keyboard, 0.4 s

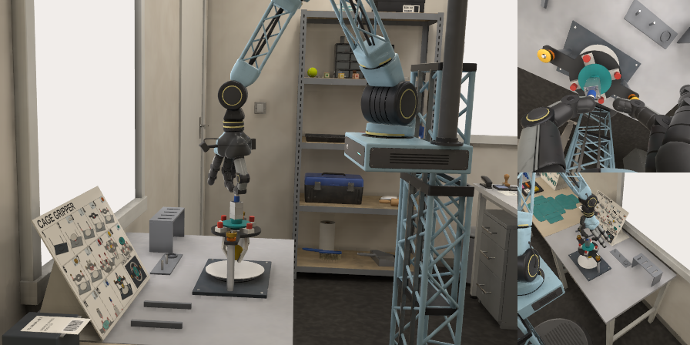R -60 323 1692, 4 100 2, -39 -1 92, 27, tips 0 -25 156, 30 124 157, 0 25 160, -30 125 157. Base. Camera 574, 0 15 99, 100 -3 0

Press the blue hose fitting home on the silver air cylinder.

> a1 r15 w2 z6 thumb 0 -1 1
